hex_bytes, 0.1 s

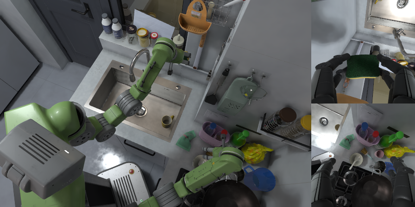R 294 1044 200, 10 95 29, 99 -11 1, 126, tips 18 -74 147, 18 74 147, -18 74 147, -18 -74 147. L 106 885 636, 33 84 43, -93 21 31, 63, tips 19 40 147, 18 -39 147, -18 -39 146, -18 39 147. Camera 2217, -1 91 40, 100 1 0

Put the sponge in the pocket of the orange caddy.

80080080080080080000080080080080080080080080080080080080070679E7617BE77787D80F800800800800800800800800800800800800
